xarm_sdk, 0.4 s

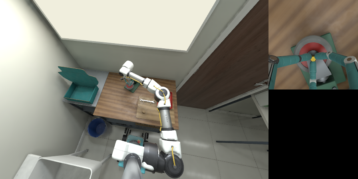R 628 192 101, 0 0 -100, 95 30 0, 8, tips 0 -11 198, 10 5 199, -9 5 199. Camera 107 14 969, 47 11 -87, 23 -97 0
arm.set_servo_cartesian([628.1, 192.4, 100.7, -180.0, -0.3, 107.5])
arm.set_gripper_position(40)
arm.move_thumb(0.0, -10.8, 198.3)
arm.move_index(9.5, 4.5, 199.2)
arm.move_middle(-9.2, 4.6, 199.1)

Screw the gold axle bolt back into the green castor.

arm.set_servo_cartesian([628.4, 191.8, 100.6, -179.9, 0.1, 50.5])
arm.set_gripper_position(0)
arm.move_thumb(0.0, -1.9, 196.0)
arm.move_index(-5.0, -1.7, 193.5)
arm.move_middle(3.6, -2.8, 193.7)
